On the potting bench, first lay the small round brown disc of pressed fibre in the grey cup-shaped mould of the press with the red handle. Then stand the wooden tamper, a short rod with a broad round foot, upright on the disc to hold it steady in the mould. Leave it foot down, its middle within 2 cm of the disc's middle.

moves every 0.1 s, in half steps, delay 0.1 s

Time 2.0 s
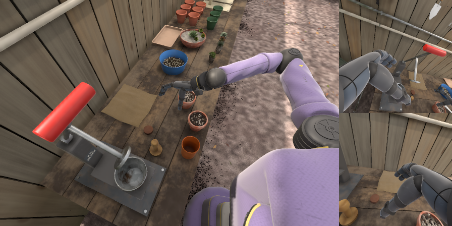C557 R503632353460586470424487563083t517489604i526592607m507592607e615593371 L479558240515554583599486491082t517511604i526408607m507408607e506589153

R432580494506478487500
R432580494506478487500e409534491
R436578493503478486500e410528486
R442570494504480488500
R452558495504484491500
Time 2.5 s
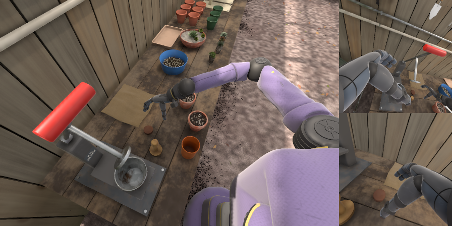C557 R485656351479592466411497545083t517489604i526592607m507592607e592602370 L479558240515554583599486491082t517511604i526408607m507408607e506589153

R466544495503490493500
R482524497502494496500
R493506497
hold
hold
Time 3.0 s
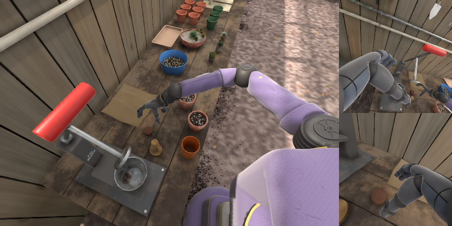C557 R479664350486593466408500538083t517489604i526592607m507592607e581606366 L479558240515554583599486491082t517511604i526408607m507408607e506589153

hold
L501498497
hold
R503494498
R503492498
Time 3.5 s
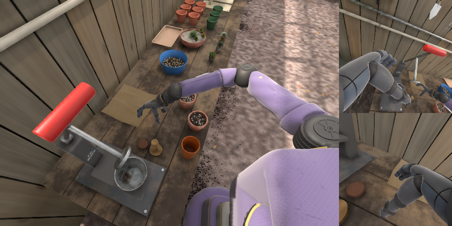C557 R479664350486593467408500538083t517489604i526592607m507592607e581606366 L479558240515554583599486491082t517511604i526408607m507408607e506589153

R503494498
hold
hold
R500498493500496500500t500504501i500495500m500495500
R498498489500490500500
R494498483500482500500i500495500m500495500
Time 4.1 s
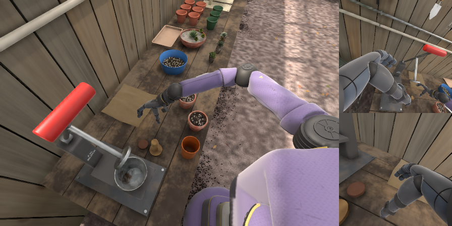C557 R479664350487593466407500537083t517490604i526591607m507591607e581606366 L479558240515554583599486491082t517511604i526408607m507408607e506589153

R490500478501476502500t500505501i500495500m500495500
R487502473503470501500t500506501i500497500m500499500
R485502469502466499500t500519502i500488501m500494501
R486502466500464500500t500506501i500495500m500497500
R486502466501462502500t500516501i500487500m500493500
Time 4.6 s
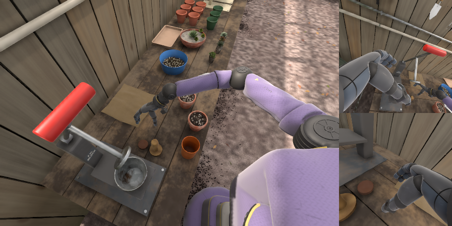C557 R476665344495593465401500514069t517500606i526584607m507584607e575608364 L479558240515554583599486491082t517511604i526408607m507408607e506589153

R486504466501462502500t500492498i500503499m500502499
R484502467500462500500
R486504466500464500500
R486502466501464502500t500495499e450508463
R488502470501466502500t500498500i500501500m500501500
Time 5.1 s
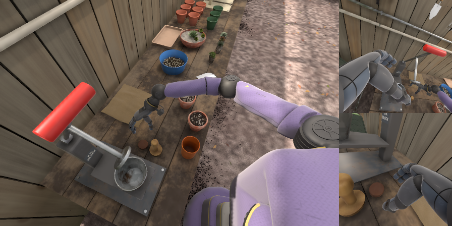C557 R472666335508593465402501479067t517499606i526582606m507582606e564613357 L479558240515554583599486491082t517511604i526408607m507408607e506589153

R489500476501472502500
R494500480501480502500
R497498488500488500500
R500498493500494500500
R502496496
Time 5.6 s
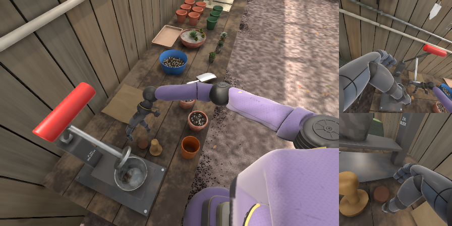C557 R469667330515593467409500457070t517497606i526583606m507583606e555614349 L479558240515554583599486491082t517511604i526408607m507408607e506589153

hold
hold
R502502496t500505500i500496500m500498500
R505510492t501518501i500487500m500493500
R509520487t500508501i500494500m500496500
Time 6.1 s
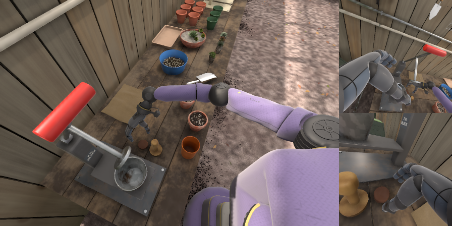C557 R469668329516593467410500457066t517500606i526582606m507582606e555615349 L479558240515554583599486491082t517511604i526408607m507408607e506589153

R511526484t501520499i500484499m500491500
R510532482t500493499i500503500m500503500
R509534480i500504500m500504500
R508528483
R509520487
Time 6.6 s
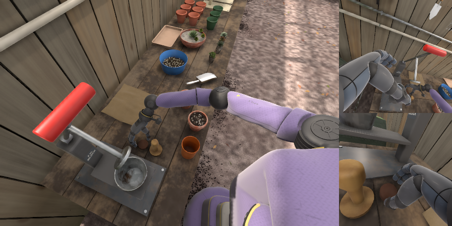C557 R471677325516593467410500457057t517505606i526578606m507578606e556619348 L479558240515554583599486491082t517511604i526408607m507408607e506589153

R506512491
R503508493
hold
hold
hold
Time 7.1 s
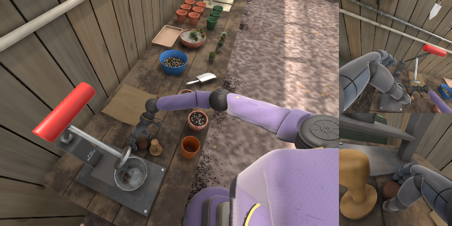C557 R471680323516593467410500457062t517502606i526579606m507579606e556621347 L479558240515554583599486491082t517511604i526408607m507408607e506589153

R504496500t500506500i500495500m500495500
R506498498
Ri500495500m500495500
R505498497t500505500i500495500m500495500
Rt499505500i500495500m500495500
Ri500495500m500495500
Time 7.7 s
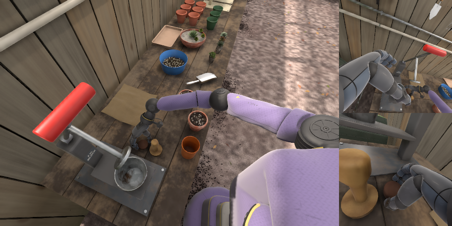C557 R472680323516593467410500457050t517508606i526573606m507573606e557621348 L479558240515554583599486491082t517511604i526408607m507408607e506589153

Rt500504500i500495500m500495500
Rt500499500i500495500m500501500
Ri500495500m500501500
Ri500495500
hold
Ri500495500
Ri500495500
R503490498t500505500i500497500m500498500
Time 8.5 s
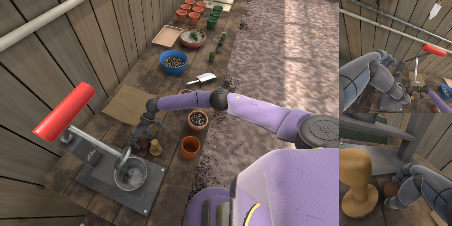C557 R472680323516593467410500457045t517508606i526568607m507568607e557621348 L479558240515554583599486491082t517511604i526408607m507408607e506589153

R502480499t500510499i500494498m500497499
R499462498500502500500t501514499i500491498m500495499
R496446498500504500500e498470511
R489428498500508500500t500514499i500490498m500495499
R485412495500510500500
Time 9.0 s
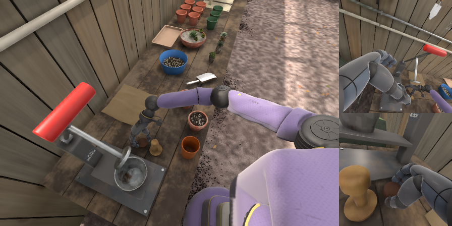C557 R471674323515593467409500458042t517510606i526567606m507567606e558617350 L479558240515554583599486491082t517511604i526408607m507408607e506589153

R486404490500512500500
R488402481499512498500
R496402472499514498500
R505404463498514501500e505450516
R511406458498514501500
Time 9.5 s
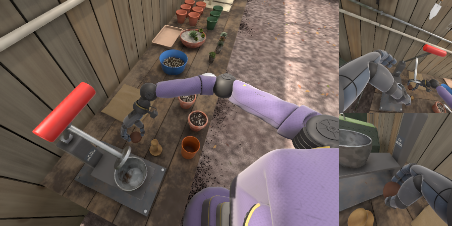C557 R467649320512593466405500469041t517511606i526567606m507567606e558606354 L479558240515554583599485491082t517511604i526408607m507408607e506589153

R513406454499514498500
R514414448499512498500
R514426444499512498500
R513448435499514498500
R513470428497514499500
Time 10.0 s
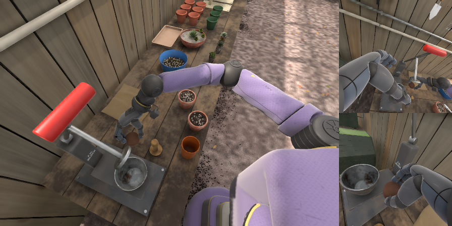C557 R470626307507593464402500481041t517511606i526567606m507567606e559594356 L479558240515554583599486491082t517511604i526408607m507408607e506589153

R510490427498512501500
R510502434500510500500
R508504450e484492486
R506504468499504498500
R504500483
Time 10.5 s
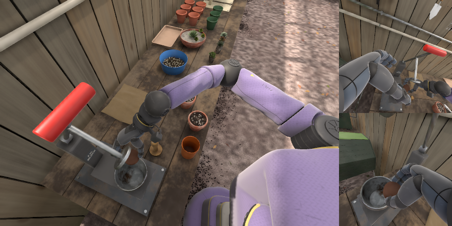C557 R472623290503593463400500491041t517511606i526567606m507567606e556591353 L479558240515554583599485491082t517511604i526408607m507408607e506589153

hold
hold
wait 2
R500500493504500502500
R500506486508500505500
R501512476513500509500
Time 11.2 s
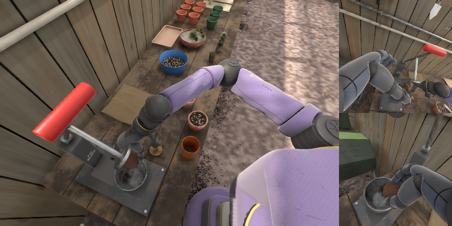C557 R472624288503593463400500492041t517511606i526567606m507567606e555591352 L479558240515554583599486491082t517511604i526408607m507408607e506589153

R500520469516502511500
R500530469522502512500
R498536475526502512500
R500538481524502511500
R500538488520502509500
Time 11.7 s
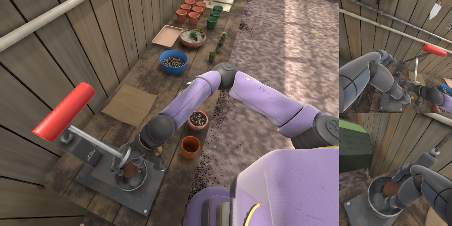C557 R471631281493598480401492492041t517511606i526567606m507567606e550591348 L479558240515554583599486491082t517511604i526408607m507408607e506589153

R501534494514502508500
R502530496509500504500
R502522499504500502500
R500514500e499502498
R503510501
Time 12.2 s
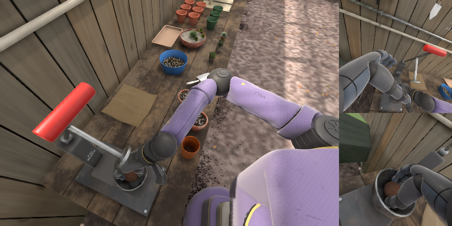C557 R470640280488599492401487492041t517511606i526567606m507567606e548594346 L479558240515554583599486491082t517511604i526408607m507408607e506589153

R503506501
hold
hold
Rt500507500i500495500m500498500
R502496499t500501500i500501500m500501500
R502494499t500498500i500502500m500502500
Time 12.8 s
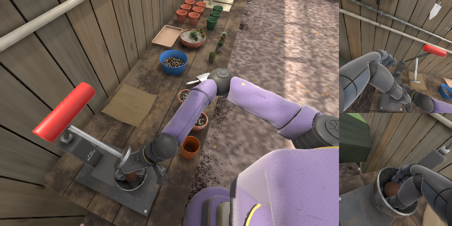C557 R470642280487599492401486492042t517510606i526567607m507567607e548594346 L479558240515554583599486491082t517511604i526408607m507408607e506589153

Rt500496500i500504500m500504500
Rt500496500i500505500m500505500
R502494499
R500494500m500505500
hold
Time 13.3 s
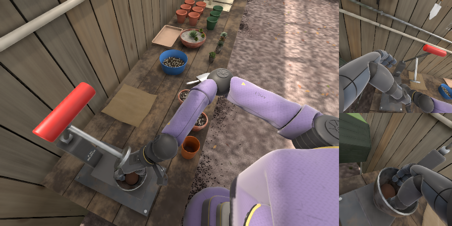C557 R471641280487599492401487492050t517506606i526571607m507571607e548594346 L479558240515554583599486491082t517511604i526408607m507408607e506589153

Rm500504500
Rm500505500
R500490500
R501484502
R502474503499500498500m500505499
R505466504496500498500
R506460506490500495500i500500499m500502500
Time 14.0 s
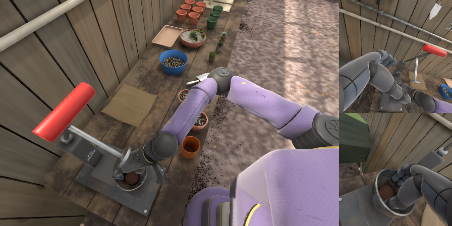C557 R470639280488599492401487492053t517505606i526574607m507574607e548593346 L479558240515554583599485491082t517511604i526408607m507408607e506589153

R505460508483498492500t500501500i500499500m500501500
R503462512476498489500i500499500m500499500
R502464518471498485500t500497499i500503500m500503500
R502468529471500488500t500485499i500515500m500515500
R506472546473502491500t500484498i500518500m500517500
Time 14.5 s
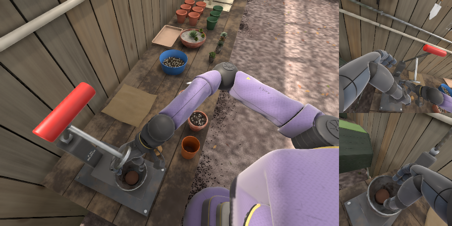C557 R471629283497597474400495493054t517505606i526574606m507574606e552591350 L479558240515554583599486491082t517511604i526408607m507408607e506589153

R512482563477506493500
R517494579479510497500i500506500m500506500e552510540
R525512588483512499500
R533530588486512500500t500499500
R539546584486512500500
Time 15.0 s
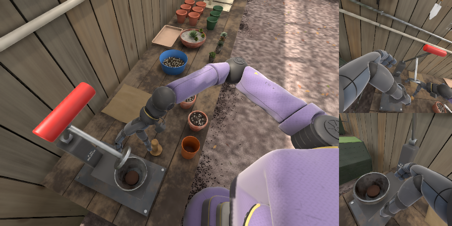C557 R474627301499589454400499500083t517490604i526592607m507592607e564594360 L479558240515554583599486491082t517511604i526408607m507408607e506589153

R541554583485512502500
R543558579485512502500
R543558579486514500500
R539554572486512500500
R534546564488510500500
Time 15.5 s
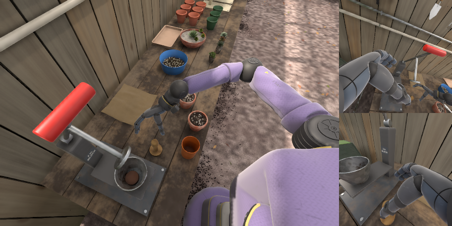C557 R485642323493581442401499512083t517489604i526592607m507592607e584601368 L479558240515554583599486491082t517511604i526408607m507408607e506589153

R527534547491508501500
R519522530494506502500
R510510515
hold
hold
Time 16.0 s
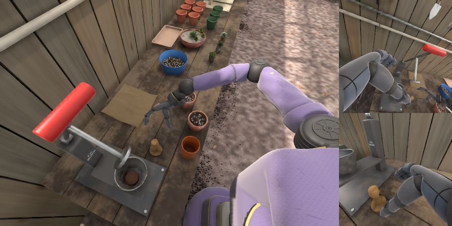C557 R491651335488576437402500518083t517489604i526592607m507592607e593603370 L479558240515554583599486491082t517511604i526408607m507408607e506589153

hold
R502498496
R501498494t500507501i500492500m500492500
R502500492t500511501i500488500m500488500
R500504486t500512501i500488500m500488500
R498510478t500513500i500489500m500489500
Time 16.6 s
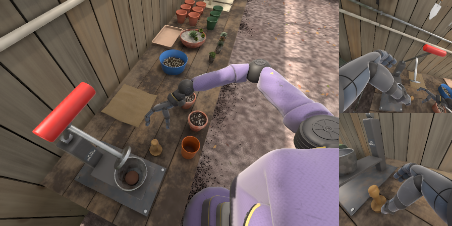C557 R491651334488576437402500518071t517497605i526583607m507583607e593603370 L479558240515554583599486491082t517511604i526408607m507408607e506589153

R497514469t500503500i500499500m500499500e483502496
R498518463t500502500i500499500m500499500e481502496
R496518460t500503500i500499500m500499500
R494518461t500509500i500494500m500496500
R495518463t500503500i500495500m500495500
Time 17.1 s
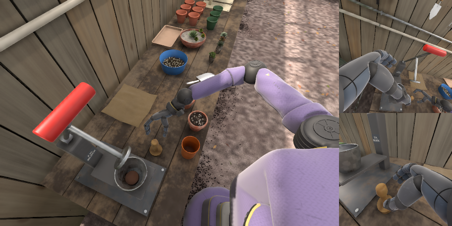C557 R489657325488577437402500518057t517505606i526577607m507577607e589604369 L479558240515554583599486491082t517511604i526408607m507408607e506589153

R497514469t500502500i500498500m500499500
R499510477t500498500i500498500m500498500
R499506484
R501504490
hold
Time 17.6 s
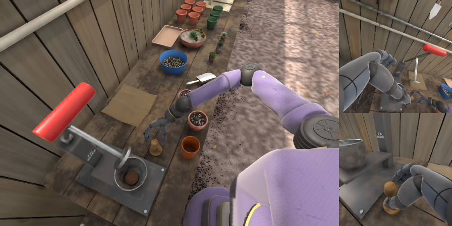C557 R488660319488577437402500518050t517508606i526573607m507573607e585606368 L479558240515554583599486491082t517511604i526408607m507408607e506589153

hold
R501498494t500502500i500498500m500498500
R502498492t500505500i500495500m500495500
R501498490
R500498493t500505500i500495500m500495500
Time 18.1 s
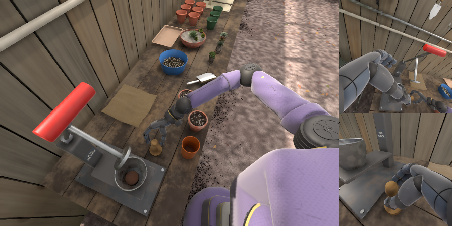C557 R488661318488577437402500518045t517510606i526570607m507570607e585606368 L479558240515554583599486491082t517511604i526408607m507408607e506589153

R501498494t500504500i500495500m500495500
Rt500504500i500494500m500494500
Rt500504500i500494500m500494500
Rt500504500i500494500m500494500
Rt499504500i500494500m500494500
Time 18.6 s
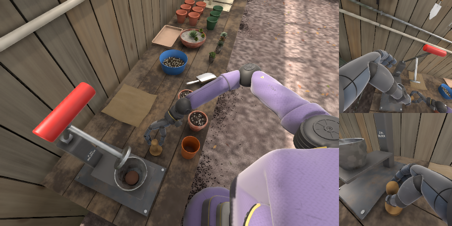C557 R488661318488577437402500518031t517516606i526562607m507562607e584607367 L479558240515554583599486491082t517511604i526408607m507408607e506589153

Rt499499500i500499500m500494500
Rt500501499i500498499m500499499
Rt500507499i500496498m500498499
Rt501514497i500492497m500496498
Rt501517497i500490497m500495499
hold
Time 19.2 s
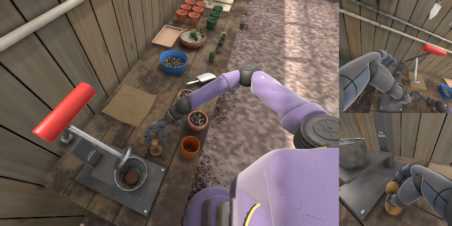C557 R488661318488577437402500518027t517517605i526559606m507559606e584607367 L479558240515554583599486491082t517511604i526408607m507408607e506589153

R503488498i500489496m500494498
R503476498
R501456497500500500500
R501438494500498500500
R500420488500496500500
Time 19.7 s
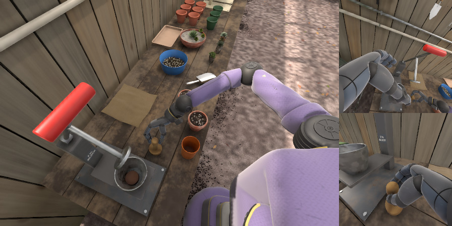C557 R488655318488577437402500518026t516517605i526559606m507559606e585605368 L479558240515554583599486491082t517511604i526408607m507408607e506589153

R498408482500494500500e491470501
R494398475500492500500
R492394472500488500500
R491394468500488500500
R490394466500488500500
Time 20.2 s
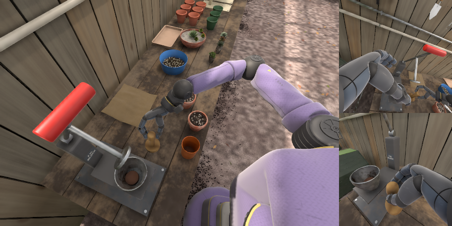C557 R486629312493577436401500510026t516517605i526559606m507559606e584598368 L479558240515554583599486491082t517511604i526408607m507408607e506589153

R489404464500488500500t503515497
R488418463500490500500e463472486
R488440467500492500500
R492458472498494501500
R496478483
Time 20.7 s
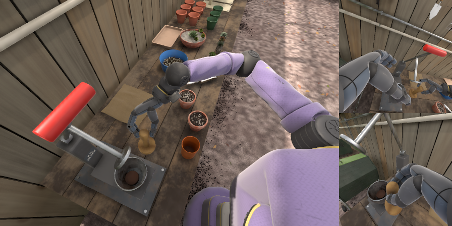C557 R483608303499577436400500501026t517517605i526559606m507559606e575591365 L479558240515554583599485491082t517511604i526408607m507408607e506589153

hold
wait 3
R501498497
hold
R502500496
hold
